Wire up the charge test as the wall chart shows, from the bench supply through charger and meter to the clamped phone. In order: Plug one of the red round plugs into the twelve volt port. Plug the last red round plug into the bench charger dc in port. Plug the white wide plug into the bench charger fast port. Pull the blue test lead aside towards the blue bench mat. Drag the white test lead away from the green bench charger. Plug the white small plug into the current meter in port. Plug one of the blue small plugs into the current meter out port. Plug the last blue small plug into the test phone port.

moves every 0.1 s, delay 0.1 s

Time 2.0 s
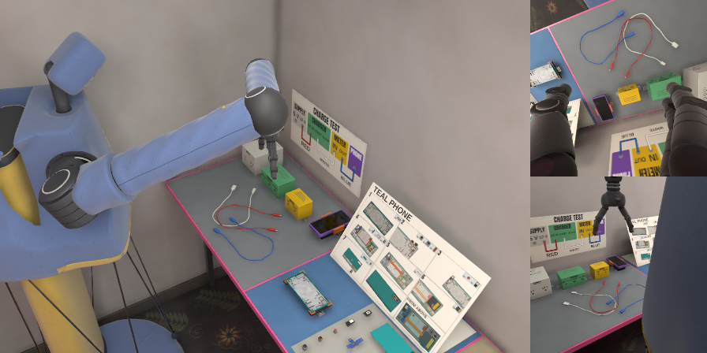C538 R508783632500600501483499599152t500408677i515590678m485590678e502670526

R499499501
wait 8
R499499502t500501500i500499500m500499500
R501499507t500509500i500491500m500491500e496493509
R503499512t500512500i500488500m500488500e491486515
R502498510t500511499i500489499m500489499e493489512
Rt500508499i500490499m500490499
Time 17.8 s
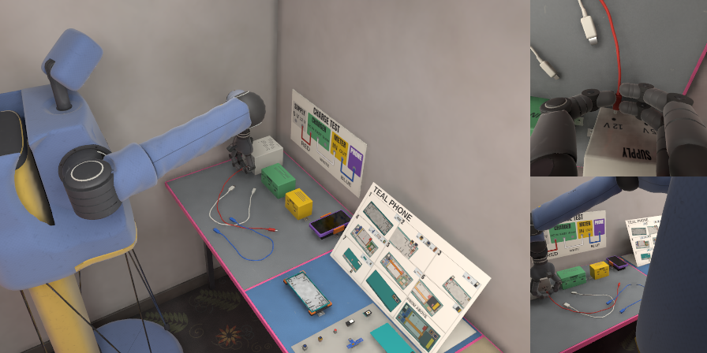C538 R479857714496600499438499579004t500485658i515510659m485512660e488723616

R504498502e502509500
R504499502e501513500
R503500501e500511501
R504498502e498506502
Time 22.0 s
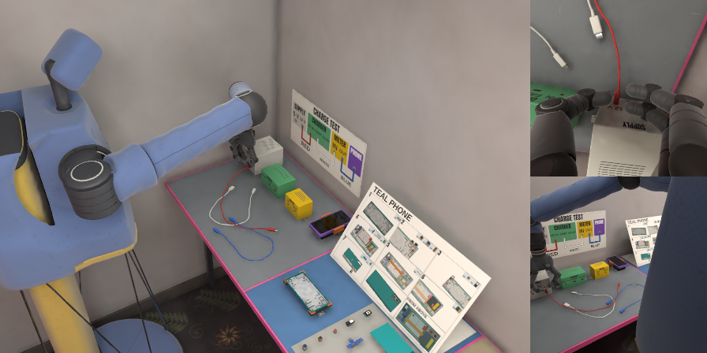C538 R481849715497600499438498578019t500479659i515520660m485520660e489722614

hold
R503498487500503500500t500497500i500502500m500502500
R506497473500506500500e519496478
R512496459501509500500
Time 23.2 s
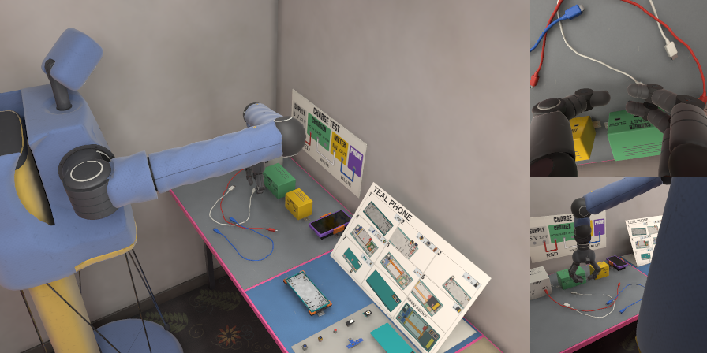C538 R495846665498600504472496596024t500476659i515522660m485522660e518717569

R515495444500512500500e515499443
R514496445500512500500e512500444
R513496447499512500500e510500445
R512496454499511500500e507500452
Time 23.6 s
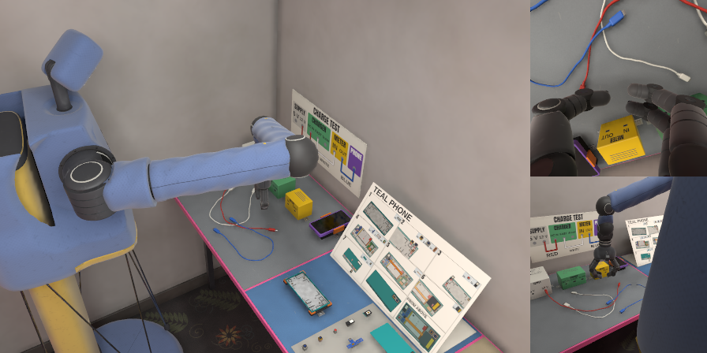C538 R502845641499600505490495599024t500476659i515522660m485522660e524717543

R510498461499509500500e504501460
R508499470500508500500e502501468
R505501478500506500500
R503500489499504500500
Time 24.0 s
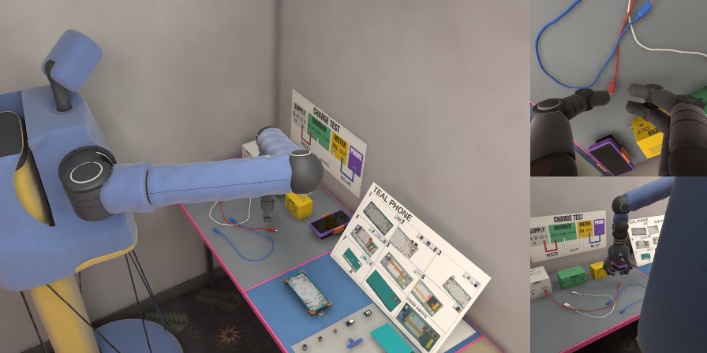C538 R507844625500600506504494600024t500476659i515522660m485522660e526717525

hold
hold
R498499500
R499500500
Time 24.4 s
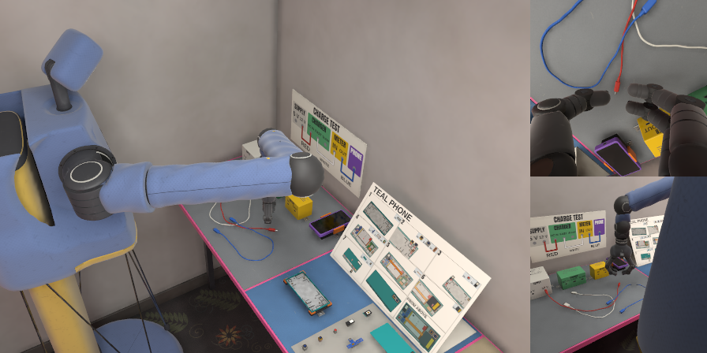C538 R507845623500600505506495600024t500476659i515522660m485522660e527717522

R500509500
R500519500500501499500
R500527501500502499500
R501529501500502500500
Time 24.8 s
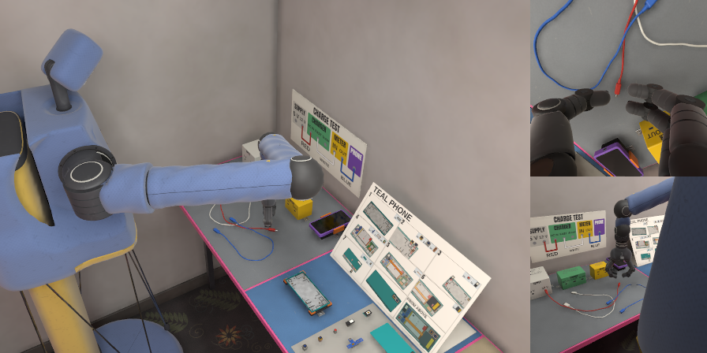C538 R508851623500600505507495600024t500476659i515522660m485522660e527720523

R500526500e501518501
R499519500e501512502
R498509501
R498502500
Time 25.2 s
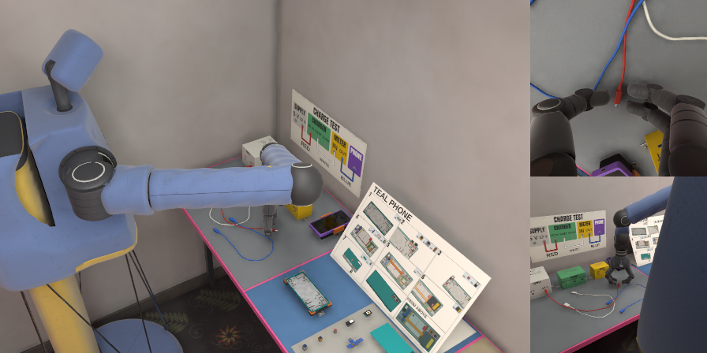C538 R508861623500600505508496600024t500476659i515522660m485522660e527727525

hold
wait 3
R499499501
hold
hold
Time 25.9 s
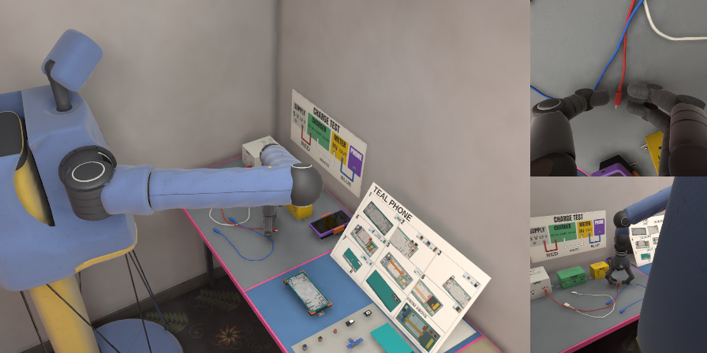C538 R508861623500600505508495600024t500476659i515522660m485522660e527728525

hold
R499500501t500501500
R499501501
R499503501
R499504501
R499504501
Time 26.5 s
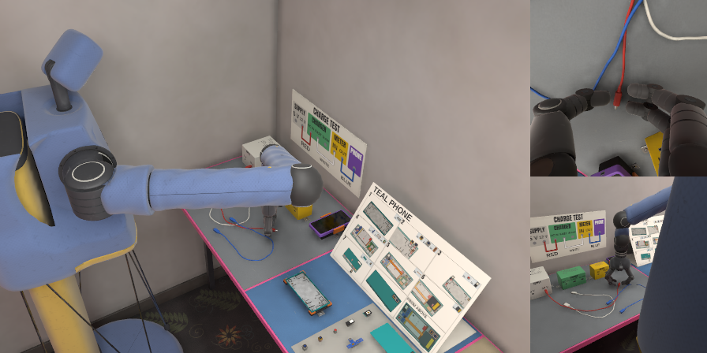C538 R508862624500600505508495600023t500477659i515522660m485522660e527728525

R499503500
R499502500
R499502500
R499503501
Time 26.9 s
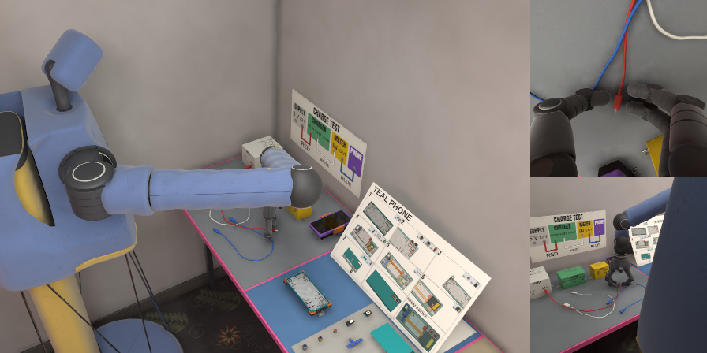C538 R508864624500600505508495600023t500477659i515522660m485522660e527730525

R499503501
R499502501
R499499500
Rt500499501
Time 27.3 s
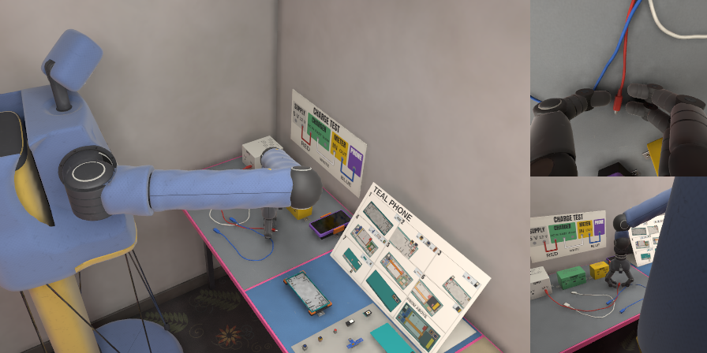C538 R508865624500600504508496600023t500477658i515522660m485522660e527731526

R499499501
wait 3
R499499500
R500499500t500504500i500496500m500496500
Rt500505500i500495500m500495500
Ri500495500m500495500
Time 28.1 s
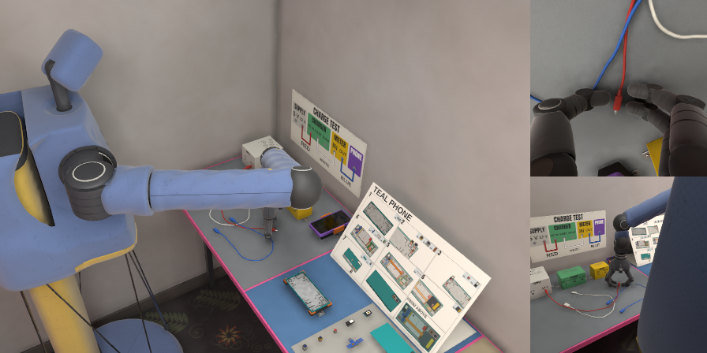C538 R508865624500600505508495600022t500477658i515522660m485522660e527731526

R499499500t500503500i500495500m500495500
Rt500503500i500495500m500495500
Rt500503500i500495500m500495500
Rt500503500i500495500m500495500
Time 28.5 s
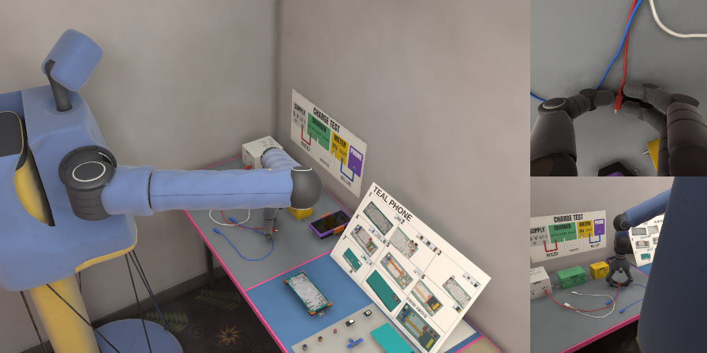C538 R509865624500600505508495600011t500482658i515515660m485515660e527731525

Rt500499500i500495500m500495500
Ri500495500m500500499
Rt500503498i500497498m500497498
Rt500510496i500494496m500493496
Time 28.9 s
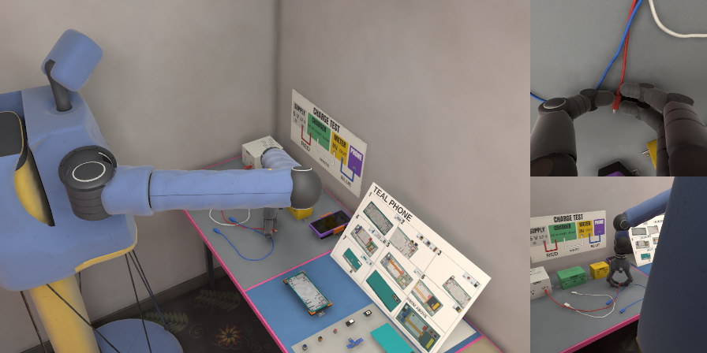C538 R509865624500600505508495600007t500482659i515511661m485512661e527731525

Rt500515492i500490493m500489494
Rt500515491i500489493m500487493
hold
Ri500489494
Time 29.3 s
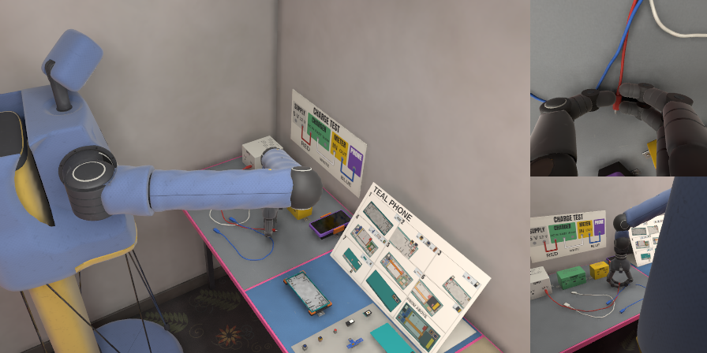C538 R509865624500600505508495600004t500484658i515510659m485512660e527731525

hold
Rt500515491
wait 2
R498486503
R496473508500498500500
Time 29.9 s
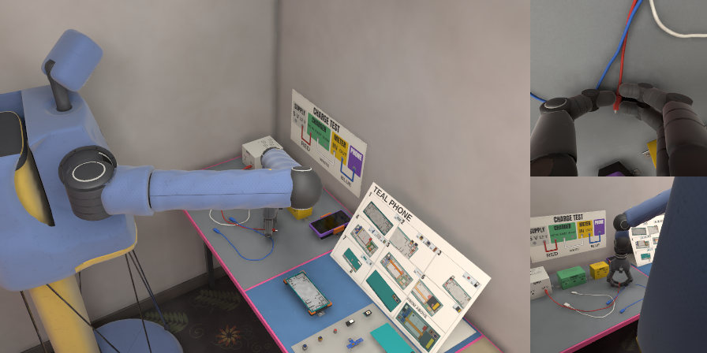C538 R509865624500600505508495600003t500484658i515509659m485512660e527731525

R489467523500493500500
R482470538499488500500e497481537
R477476550499484500500e494483551
R476481555499482501500e491487556
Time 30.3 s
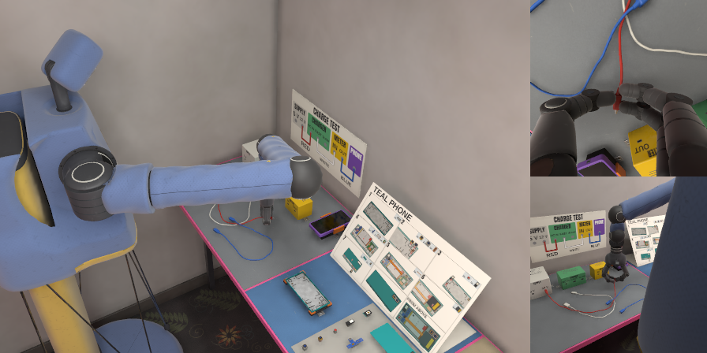C538 R505854632499600505499495600003t500485658i515510659m485512660e526724533

R474489555499481501500e488493558
R475494556499481500500
R474499556499481500500
R474502557500482500500e479502559
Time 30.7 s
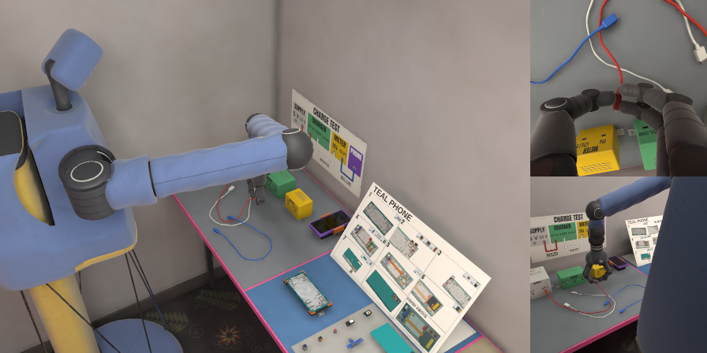C538 R494849656498600502472497596003t500485658i515510659m485512660e521719558

R476507555500482500500
R482510551500483500500
R496514541500487500500
R510516529500491500500
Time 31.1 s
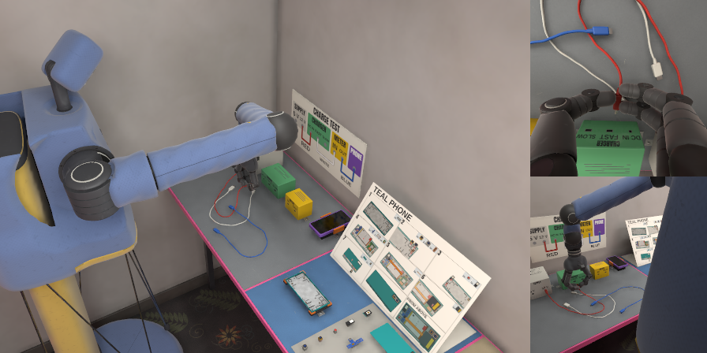C538 R485852679496600500447498585003t500485658i515510659m485512660e511721583

R517512519501495500500
R517506512501498499500e496503509
R510502505501499499500
hold
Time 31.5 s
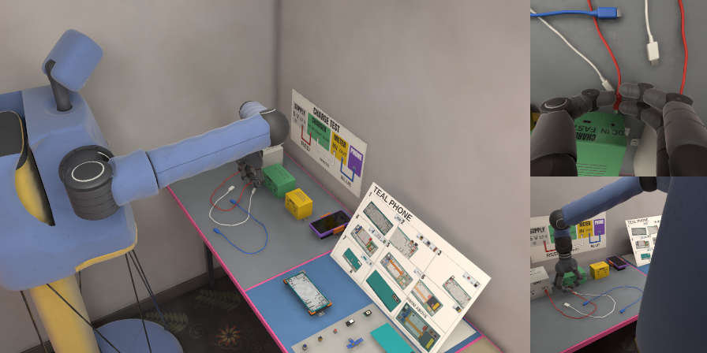C538 R491857689496600500440498580003t500485658i515510659m485512660e506724592

R500499500
R500498500
hold
hold
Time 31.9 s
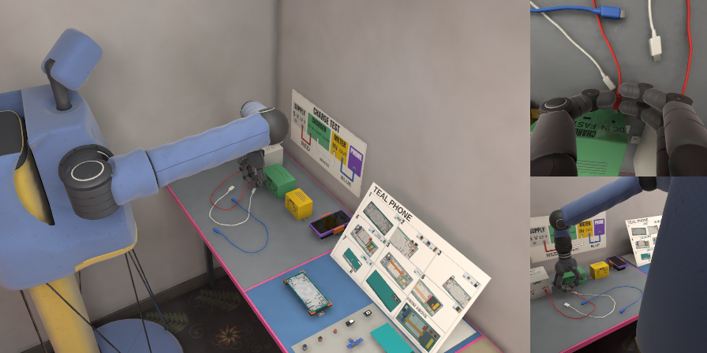C538 R492857689497600500439498579003t500485658i515510659m485512660e506724592

R500499501
R501499502500501500500
R502499502500502500500
R503499502
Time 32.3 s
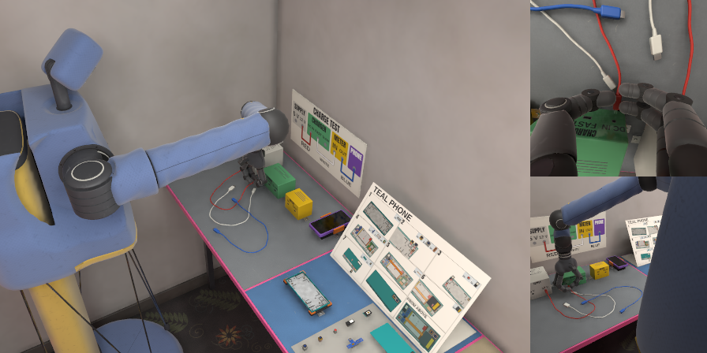C538 R492858690497600500440498580003t500485658i515510660m485512660e506724592

R503499503499501499500
R503499503
R503499503500501500500
R503499503
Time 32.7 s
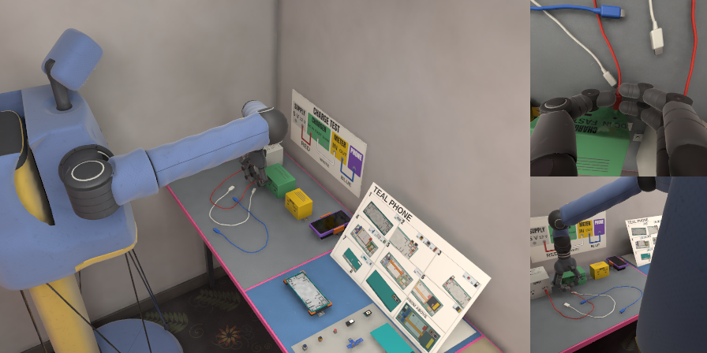C538 R494858691497600499441499581003t500485658i515510660m485512660e505725593

R503499503
R503499503
R503499503
R503499502
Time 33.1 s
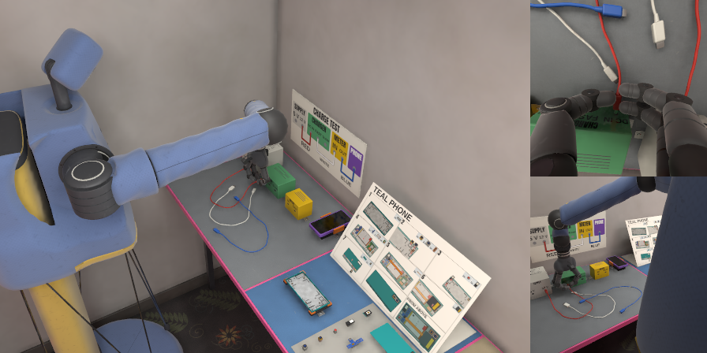C538 R496858692497600500442498581003t500485658i515509660m485512660e505725594

R503498502
hold
hold
hold
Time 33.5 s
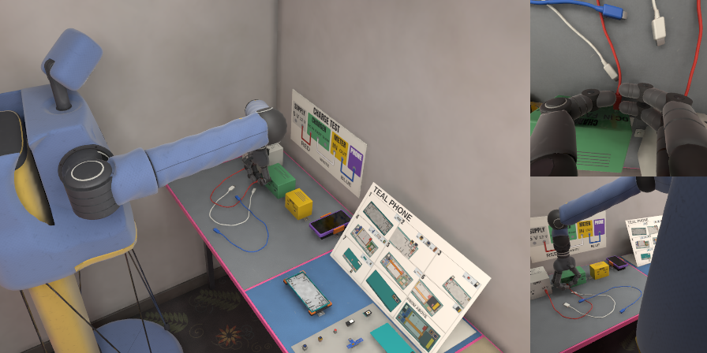C538 R496858692497600500441498581003t500485658i515510660m485512660e505725594

hold
R502499502t500518489i500486492m500484492
R504499503t500518488m500483491
R506498503i500485491
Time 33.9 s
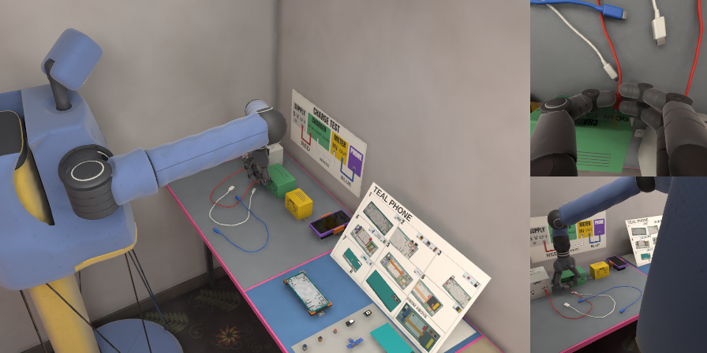C538 R497858692497600500441498581003t500485658i515510660m485512660e505725594

R507498504t500519488
R507499505
R506499504
R507499504
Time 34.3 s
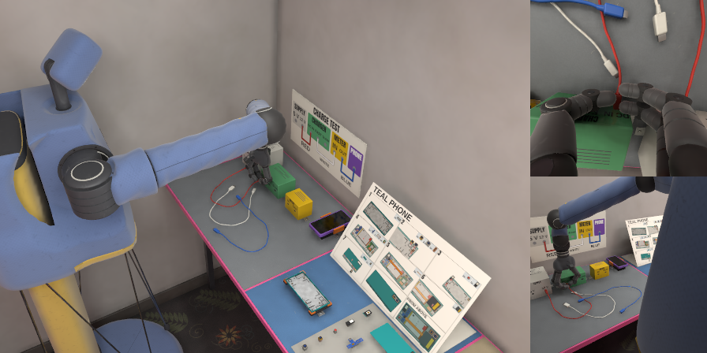C538 R498858693496600500441498581003t500485659i515509660m485512660e504726595

hold
hold
hold
hold
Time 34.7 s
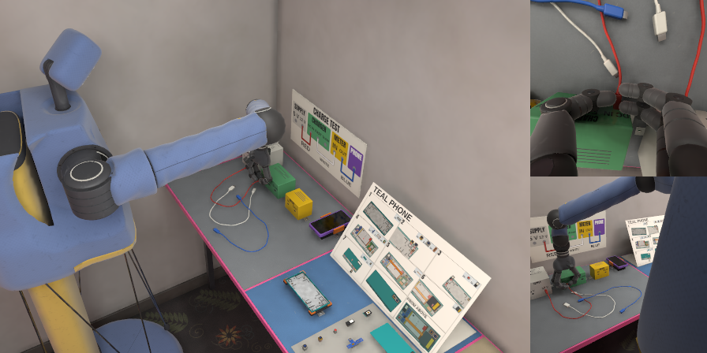C538 R498858693496600500441498581003t500485659i515510660m485512660e504726595

R502499501
R498499499
R498499498
hold
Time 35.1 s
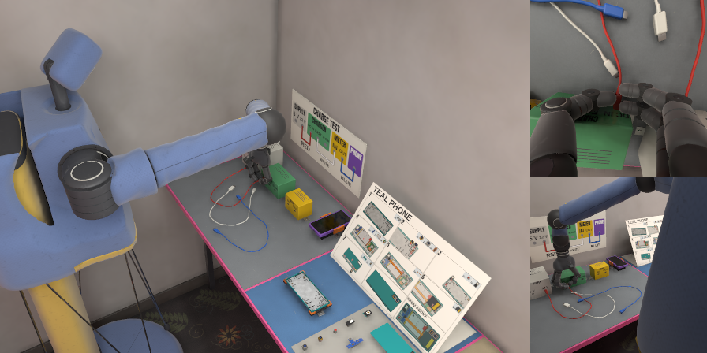C538 R498858693497600500442498581003t500485659i515509660m485512660e505726595

hold
R498499499
hold
hold
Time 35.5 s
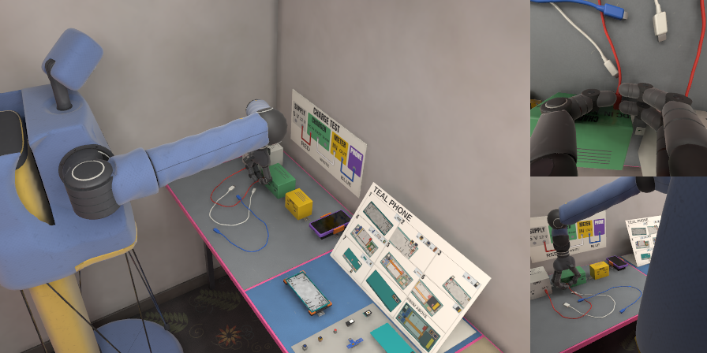C538 R498858693497600500441498581003t500485659i515509660m485512660e505725594

R499499500
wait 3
Rt500518488i500486491
Rt500510493i500494495m500491495
Rt500499498i500505498m500502498
Rt500494501i500510500m500508500
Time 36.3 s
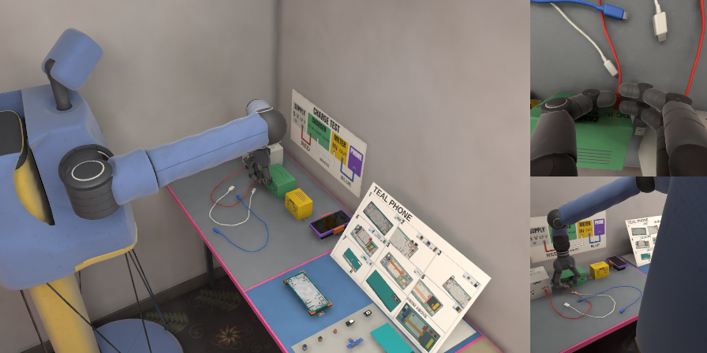C538 R498858693497600500441498581004t500485659i515510660m485512660e505726595

Rt500493501i500511501m500508500
Rt500494500m500507500
Rt500498500i500503501m500503500
Rm500501500
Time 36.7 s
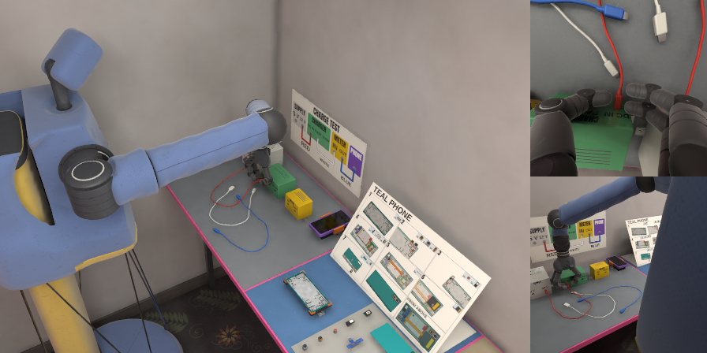C538 R498858693497600500441498581020t500478659i515521660m485521660e505726595

R498497500m500499500
R497492499
R497487498
R496483498
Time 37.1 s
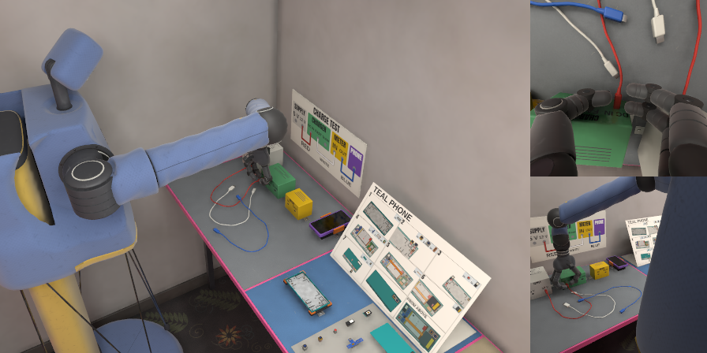C538 R497856693497600500442498581020t500478659i515521660m485520660e505725594

R495483498
R495486498
R496491498
R497495499
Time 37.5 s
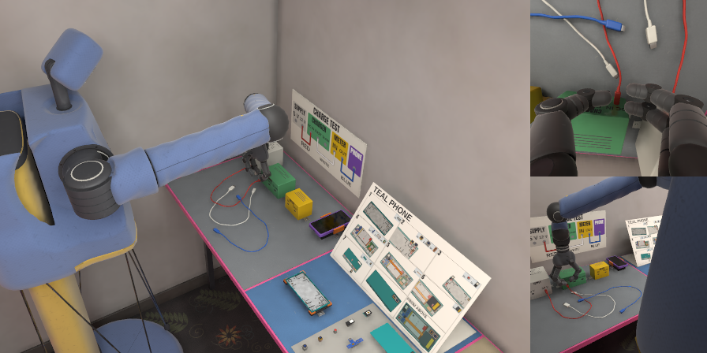C538 R496850692497600500441498581019t500478659i515521660m485520660e506721592

hold
hold
R486501498500491500500t500498500i500502500m500503501
R470503495501482500500t500496500i500504500m500505501
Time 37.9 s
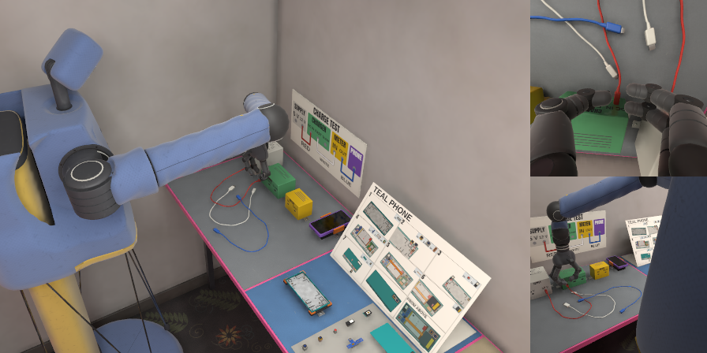C538 R495849692497600500440498580020t500478659i515521660m485520660e506720592

R455503493503473500500m500504500e498491502
R448504492503468501500
R451512493502470501500
R461520494502477501500
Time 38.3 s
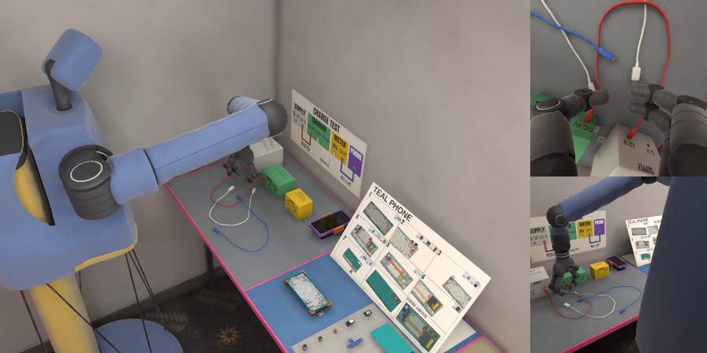C538 R476852689496600502413496550027t500474659i515524661m485524660e505717593

R474523496501486501500
R485521498500493501500
R493513499500497501500
Re500501501
